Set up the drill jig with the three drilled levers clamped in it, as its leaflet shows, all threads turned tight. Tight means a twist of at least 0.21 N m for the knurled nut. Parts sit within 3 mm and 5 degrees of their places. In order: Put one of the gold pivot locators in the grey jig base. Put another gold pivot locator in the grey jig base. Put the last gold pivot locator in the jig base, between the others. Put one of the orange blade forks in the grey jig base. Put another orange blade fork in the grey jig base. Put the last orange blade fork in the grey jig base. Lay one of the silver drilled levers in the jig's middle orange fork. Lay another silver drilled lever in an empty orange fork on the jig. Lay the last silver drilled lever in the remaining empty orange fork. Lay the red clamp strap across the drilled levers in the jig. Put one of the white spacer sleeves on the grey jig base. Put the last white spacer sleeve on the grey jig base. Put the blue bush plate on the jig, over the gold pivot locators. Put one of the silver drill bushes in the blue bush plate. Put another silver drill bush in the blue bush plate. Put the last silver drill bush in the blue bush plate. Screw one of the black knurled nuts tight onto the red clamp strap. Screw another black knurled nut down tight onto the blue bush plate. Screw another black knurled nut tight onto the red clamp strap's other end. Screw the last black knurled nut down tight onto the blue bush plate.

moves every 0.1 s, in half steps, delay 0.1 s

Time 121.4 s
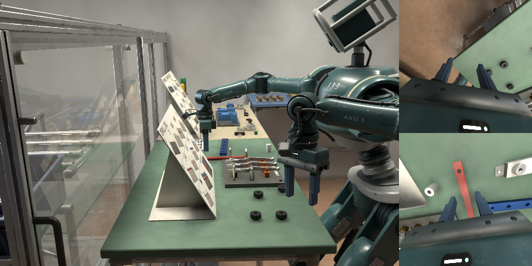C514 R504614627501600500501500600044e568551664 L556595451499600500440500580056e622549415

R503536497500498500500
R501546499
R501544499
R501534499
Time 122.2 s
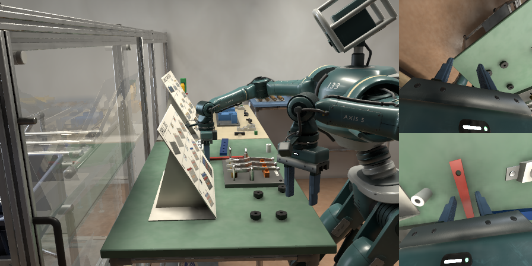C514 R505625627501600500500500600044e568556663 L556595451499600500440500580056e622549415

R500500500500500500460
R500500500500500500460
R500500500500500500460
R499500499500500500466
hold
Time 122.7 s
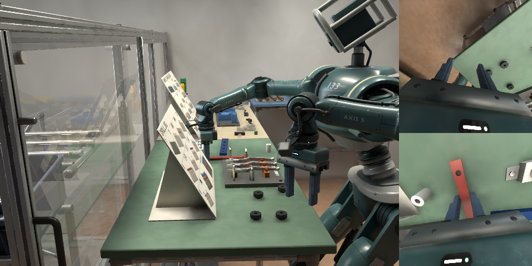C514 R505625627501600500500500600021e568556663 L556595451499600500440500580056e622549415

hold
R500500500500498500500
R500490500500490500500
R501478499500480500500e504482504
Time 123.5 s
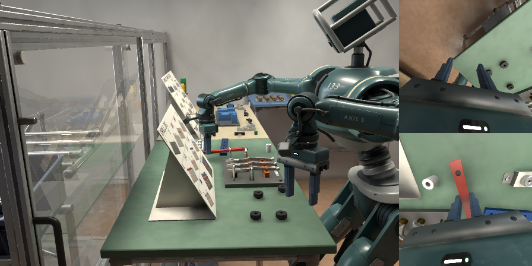C514 R506616625500600500476500597019e569552664 L556595451499600500440500580056e622549415

R535420444500458500500
R544426433501456499500
R550438422501456499500
R553448416500458497500
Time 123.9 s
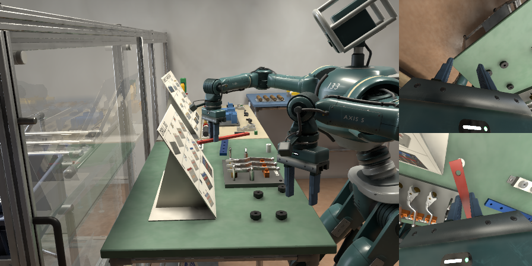C514 R513600613500600501447499584019e569546663 L556595451499600500440500580056e622549415

R555460411499458499500
R557470409499456499500
R560480406500456500500e471482464
R560488406501458499500e465482455
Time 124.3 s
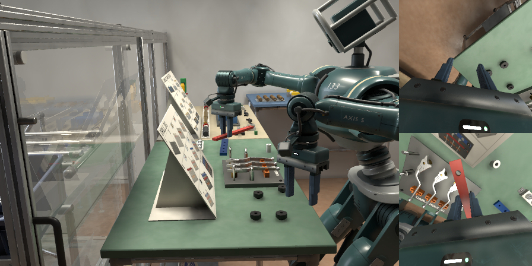C514 R525592594500600501423500564019e564542658 L556595451499600500440500580056e622549415

R560500406500458500500e463488447
R557514412499458499500
R548526426499458499500
R538534441499458499500
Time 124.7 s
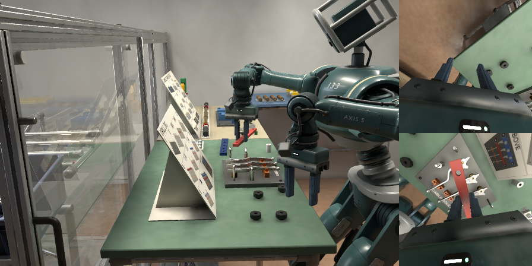C514 R537593575500600501407500537019e557540648 L556595451500600500440500580056e622549415

R523542461500456500500
R513542479500458500500
R506536492500470500500
R503528497500484500500
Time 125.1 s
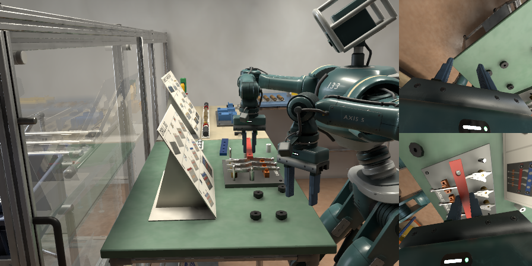C514 R541602568500600501400500507019e552544641 L556595451499600500440500580056e622549415

R500516500
R500508500500498500500
hold
hold
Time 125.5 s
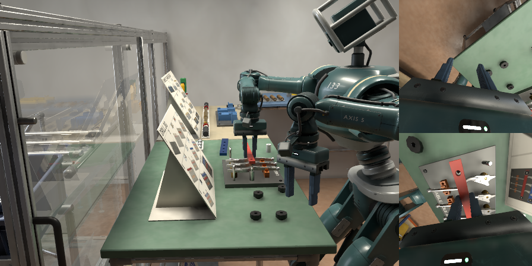C514 R542605567500600501400500503019e552546641 L556595451499600500440500580056e622549415

hold
R500500500
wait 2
R500500500503500500500
R501504499
R503508497503502500500
R501510499
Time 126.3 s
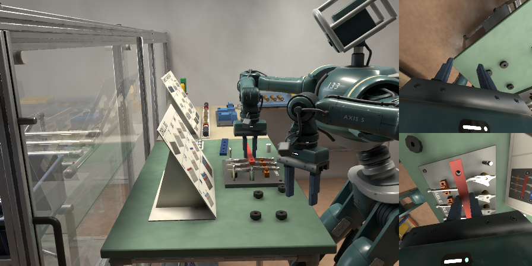C514 R542605567500600502400500503019e552546640 L556595451499600500440500580056e622549415

R500510500499500499500
R499510501497500497500
R499508504497500494500
R497506503497500494500
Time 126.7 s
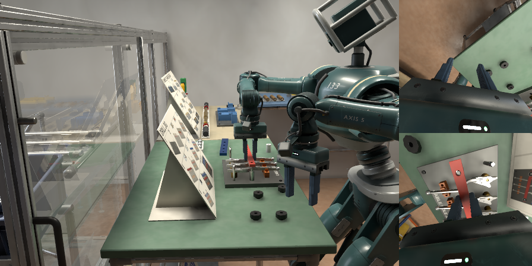C514 R542608567501600501400501503019e552548641 L556595451499600500440500580056e622549415

R499508501496500496500
R497510500
R497510500500500500500
R497510500
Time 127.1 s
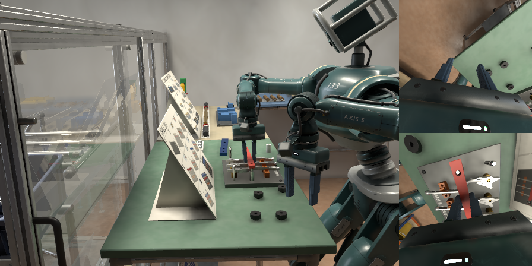C514 R542610568505600499400505503019e552550642 L556595451499600500440500580056e622549415

R497510500503500503500
R499508499504500507500
R500506497505500509500
R500504497
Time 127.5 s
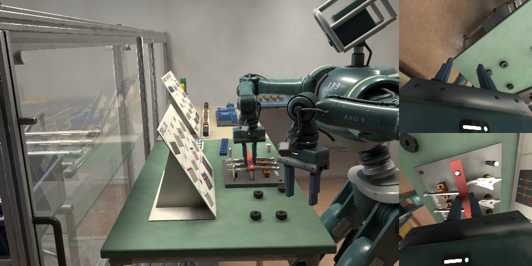C514 R542612568503600500400503503019e552550641 L556595451499600500440500580056e622549415

R500504500
hold
hold
R500500500501500501500
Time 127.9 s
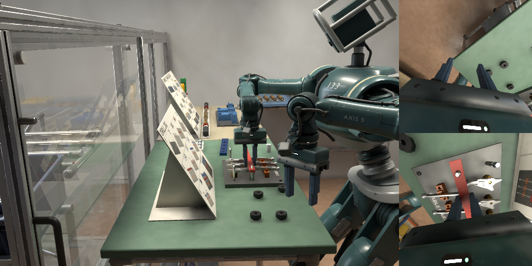C514 R542613567500600502400500503019e551550640 L556595451499600500440500580056e622549415

hold
hold
R500500500500500500511
hold
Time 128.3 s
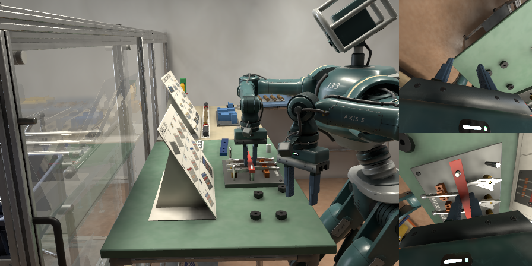C514 R542613567500600502400500503019e551550640 L556595451499600500440500580056e622549415

hold
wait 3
R501498499
R500496500
R500492500
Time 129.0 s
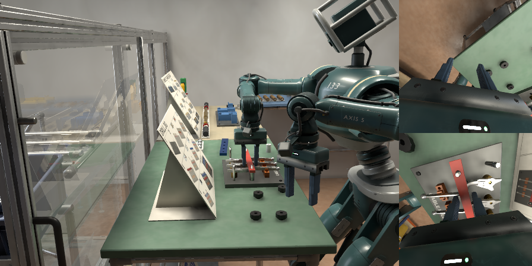C514 R542613567500600502400500503030e551550640 L556595451499600500440500580056e622549415

R499486501
R497480506
R487472518
R474468533500498500500
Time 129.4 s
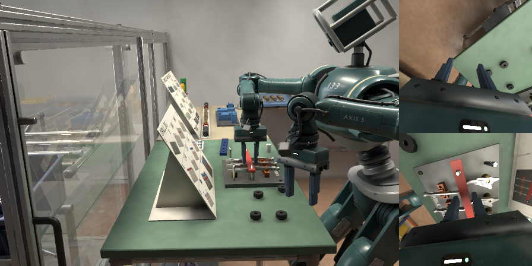C514 R541610568500600502400500503030e552549641 L556595451499600500440500580056e622549415

R457470550499494501500
R448476564497490503500e532488553
R441482574496488504500e537490556 Le497506497
R436486578494488506500
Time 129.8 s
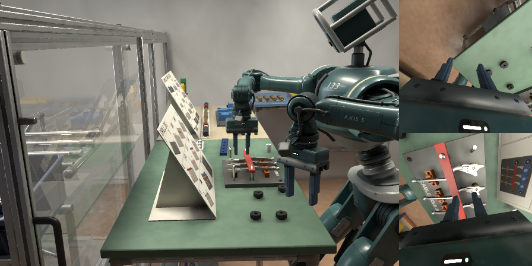C514 R534604577499600501400499499030e556546649 L556595451499600500440500580056e622548415

R435490579494488506500
R433494578496486504500
R433498578496486504500
R432502576496488504500
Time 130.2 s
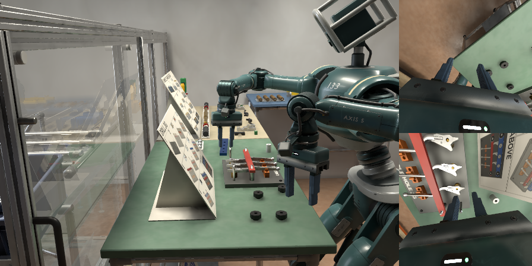C514 R520601594496600496401495490030e564546659 L556595451499600500440500580056e622549415

R431504572496488504500
R432510562496486504500
R436516543494486506500
R444522520494488506500
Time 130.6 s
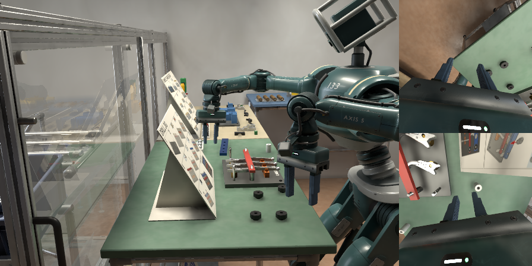C514 R506602609494599492402492481030e567549662 L556595451499600500440500580056e622549415

R461524494494488506500
R475522477496488504500
R488518476497490503500
R497514483497494503500
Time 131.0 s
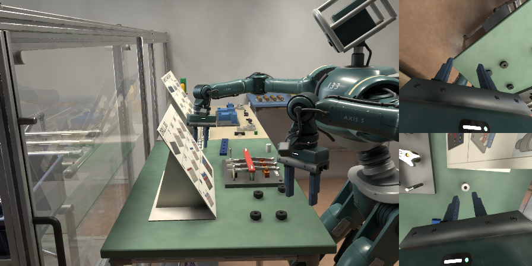C514 R497607609492599487405488473030e564552659 L556595451499600500440500580056e622549415

R500510492
R500506497
hold
hold
